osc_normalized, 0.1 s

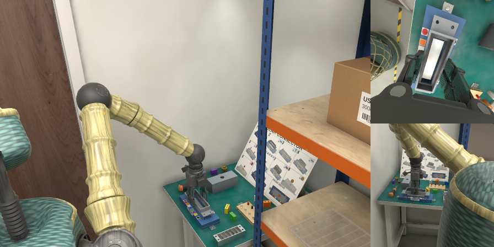R 587 -497 67, 0 -1 -100, 34 -94 1, 47. Camera -611 -378 1009, 90 -6 -43, -10 -99 -6

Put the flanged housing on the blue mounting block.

[-0.001, 0.001, -0.014, 0.000, 0.000, 0.000, 0.33]
